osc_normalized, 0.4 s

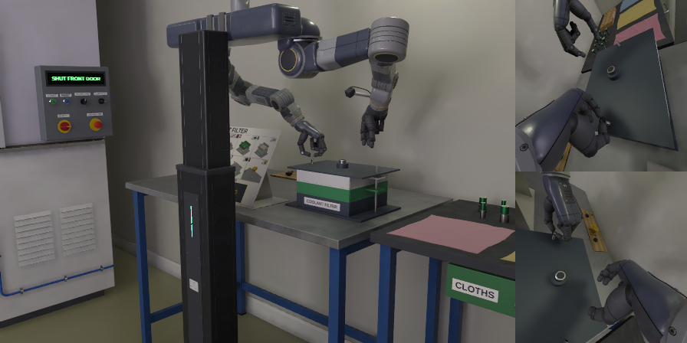R 376 -253 1088, 0 0 -100, 66 76 0, 52, tips 15 13 124, 23 80 126, 7 80 125, -10 41 66, -22 40 59. L 320 -53 1022, 0 0 -100, -57 82 0, 3, tips 18 -33 107, 19 -59 108, 6 -44 68, -10 -42 60, -21 -41 55. Base. Camera -962 -1181 1270, 66 73 -17, 74 -67 -1

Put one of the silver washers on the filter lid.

[0.000, 0.000, 0.000, 0.000, 0.000, 0.000, -0.09, 0.000, 0.000, 0.000, 0.000, 0.000, 0.000, 0.000, 0.000, 0.000, 0.000, 0.000, 0.000, 0.000, 0.000, 0.000, -0.001, 0.007, -0.012, 0.000, 0.000, 0.000, 1.00, 0.000, 0.000, 0.000, 0.000, 0.000, 0.000, 0.000, 0.000, 0.000, 0.000, 0.000, 0.000, 0.000, 0.000, 0.000, 0.000, 0.000, 0.000]
